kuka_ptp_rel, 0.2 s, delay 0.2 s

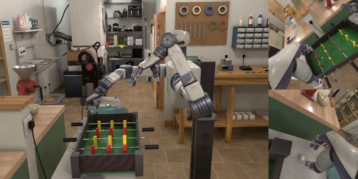R joints 90 2 -92 75 -126 90 -87, 626 64 969, 0 0 -100, 94 -33 0, 43, tips 15 17 124, 23 75 125, 6 75 125, -10 40 66, -21 39 60. L joints -44 85 109 118 103 -115 26, 292 443 1249, 0 0 -100, -100 0 0, 96, tips 15 12 123, 21 -106 124, 4 -106 125, -13 -107 122, -28 -104 102. Torso joints 676. Base. Camera 343 1624 1537, 1 -97 -26, -100 0 -1

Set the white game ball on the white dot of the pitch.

R: PTP_REL {A1 -0.01, A2 -0.03, A3 -0.01, A4 -0.08, A5 0.01, A6 -0.03, A7 -0.04}
R: GRIP(42.2)
R: SET_index({index_x 0.0, index_y 1.0, index_z -0.1})
R: SET_middle({middle_x 0.0, middle_y 1.0, middle_z -0.1})
R: SET_ring({ring_x 0.0, ring_y -0.5, ring_z 1.2})
R: SET_little({little_x -0.2, little_y -1.0, little_z 0.6})
